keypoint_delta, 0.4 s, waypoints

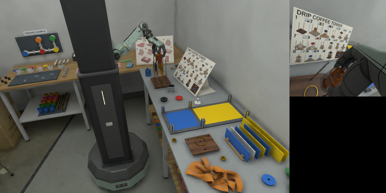R 78 610 1580, 0 100 0, 88 0 -47, 51, tips 20 20 148, 31 90 150, 8 91 150, -13 51 68. Base. Camera 885, -4 54 84, 100 7 0

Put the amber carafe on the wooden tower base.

R501624503512501489486500502t501513498i499493499m500493499r500500500 B500500500
